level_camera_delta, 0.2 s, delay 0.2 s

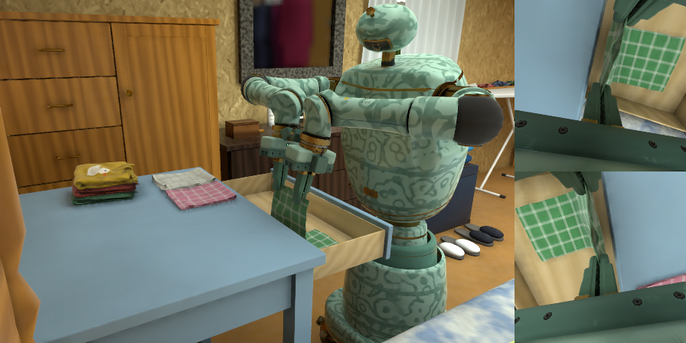R 52 324 918, -12 97 -19, -85 -20 -49, 3. L 95 324 831, -23 97 -2, 85 21 49, 3. Base. Camera 1204, 0 30 95, 100 1 0

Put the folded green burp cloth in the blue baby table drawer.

R484518492500500501497 L485517490499500501497 B500500500
